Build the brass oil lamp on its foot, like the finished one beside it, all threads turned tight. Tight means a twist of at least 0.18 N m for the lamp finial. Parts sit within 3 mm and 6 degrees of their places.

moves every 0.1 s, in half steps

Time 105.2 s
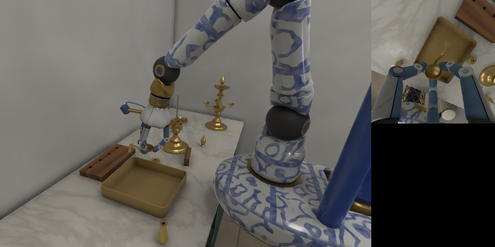C522 R478583401480598502532505594028t500477646i519511646m481511646e550470379

B493495500
B483489501
R505498502500500500500 B475483501
B472480502
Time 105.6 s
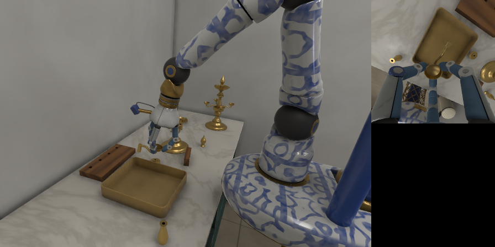C522 R487583403480598502532505595028t500477646i519511646m481511646e557470380

B477483501
B488491501
B497495500
B501492500
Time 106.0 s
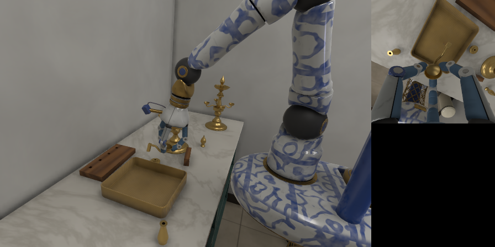C522 R492583405480598502532505595028t500477646i519511646m481511646e564470383

B501484500
R502498503 B500475500
B500467500
B500460500
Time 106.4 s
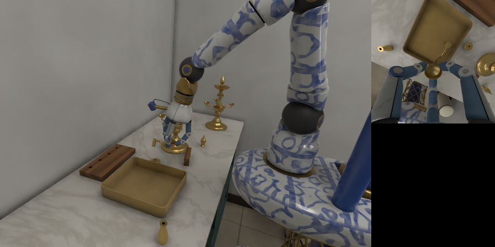C522 R496583416480598502532505595028t500477646i519511646m481511646e567470392

B500454500
B500449500
B500446500
B500443500
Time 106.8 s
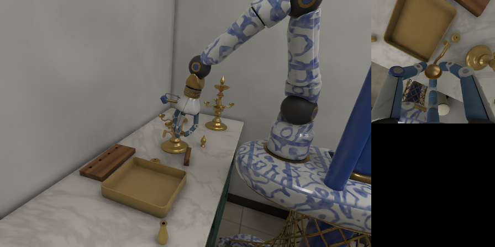C522 R503583436480598502532505595028t500477646i519511646m481511646e574470411

B500440501
B500438501
B500438500
B500439500
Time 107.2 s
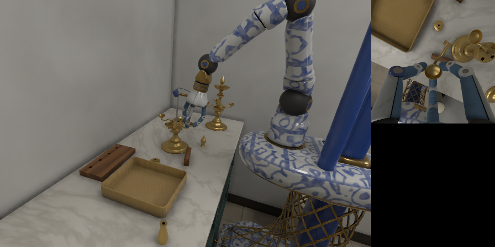C522 R512583461480598502532505595028t500477646i519511646m481511646e583470436

B500442500
B500445500
B500448500
B500453500
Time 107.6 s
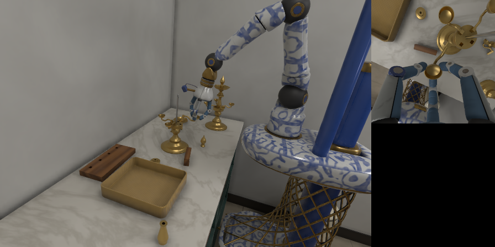C522 R520583482480598502532505595028t500477646i519511646m481511646e591470458

B500460500
Ri483493492 B500466500
B500473501
B500481500
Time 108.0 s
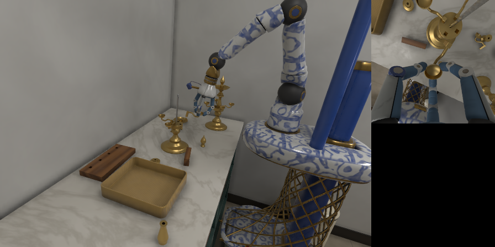C522 R524583495480598502532505595028t500478646i518511646m481510646e596470472

B500489500
hold
hold
hold
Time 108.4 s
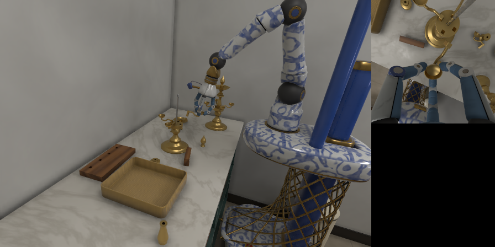C522 R525583496480598502532505595028t500478646i518511646m481510646e597470474

hold
hold
hold
R487506498499502494500i484491491m516492492
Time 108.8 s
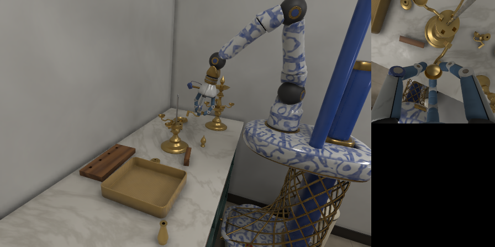C522 R524583496480598502532505595028t500478646i518511646m481510646e596470474

R476512497499504487500
R466518496500504479500
R466518496499504478500
R472514495497504483500
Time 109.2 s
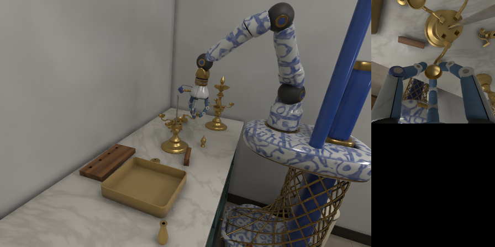C522 R518587495495600502535500594028t500477646i518511646m481511646e584477469

R480510497499504489500
R490504499
hold
hold
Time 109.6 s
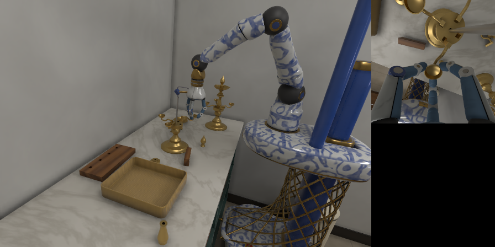C522 R516588495498600501536500593028t500477646i518511646m481511646e580480467

R501500502500500500500
R498500501
R495506498497502499500
R491514496
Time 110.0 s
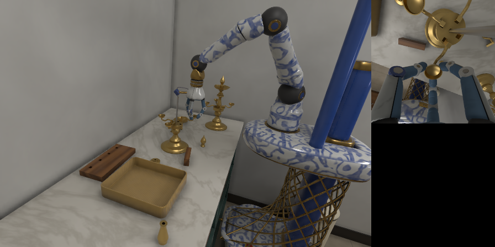C522 R516589495498600500537500593028t500477646i518511646m481511646e579480467

hold
hold
hold
hold
